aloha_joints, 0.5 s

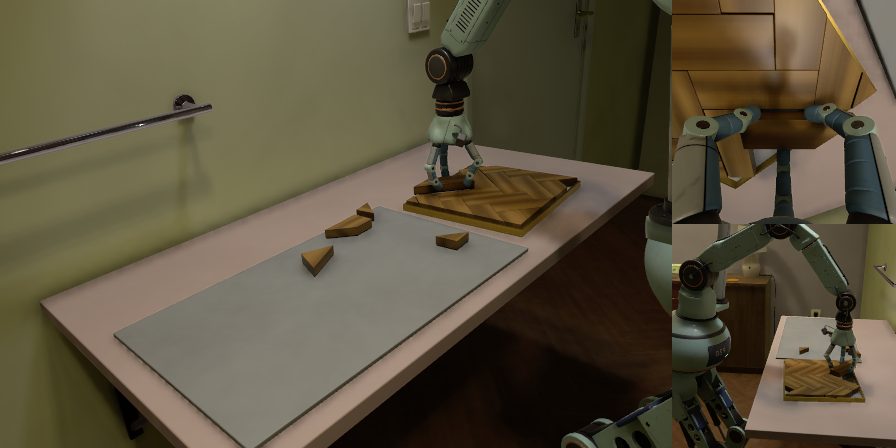R joints -13 46 90 -3 36 -26, 516 129 46, 0 0 -100, 75 66 0, 58, tips 0 -38 146, 31 16 146, -34 19 147. Torso joints 268. Base. Camera -490 783 478, 86 -32 -40, -38 -92 -9
[-0.230, 0.796, 1.573, -0.053, 0.631, -0.455, 0.41, 0.000, -0.038, 0.146, 0.031, 0.016, 0.146, -0.034, 0.019, 0.147, 0.268, 0.000, 0.000, 0.000]

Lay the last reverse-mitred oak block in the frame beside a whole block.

[-0.206, 0.837, 1.505, 0.022, 0.728, -0.537, 0.31, 0.000, -0.034, 0.145, 0.023, 0.014, 0.144, -0.024, 0.014, 0.144, 0.268, 0.000, 0.000, 0.000]
